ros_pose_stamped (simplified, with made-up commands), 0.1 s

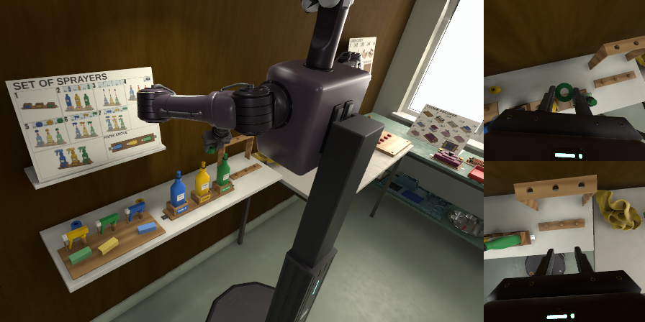R 413 -300 1052, 18 0 -98, -1 -100 0, 40. L 466 -13 1039, 49 -16 -86, -32 -95 -1, 35. Base. Camera -351 731 1691, 55 -65 -53, -70 -70 13
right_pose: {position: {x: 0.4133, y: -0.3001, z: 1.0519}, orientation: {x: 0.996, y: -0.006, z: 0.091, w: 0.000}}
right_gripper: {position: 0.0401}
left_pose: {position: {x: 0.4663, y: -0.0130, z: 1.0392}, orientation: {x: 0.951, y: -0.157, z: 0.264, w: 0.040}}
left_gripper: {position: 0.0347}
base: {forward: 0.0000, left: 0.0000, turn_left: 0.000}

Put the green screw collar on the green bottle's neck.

right_pose: {position: {x: 0.4132, y: -0.2999, z: 1.0519}, orientation: {x: 0.996, y: -0.006, z: 0.091, w: 0.001}}
left_pose: {position: {x: 0.4584, y: -0.0625, z: 1.0434}, orientation: {x: 0.939, y: -0.216, z: 0.261, w: 0.058}}
left_gripper: {position: 0.0250}
base: {forward: -0.0001, left: 0.0000, turn_left: 0.000}
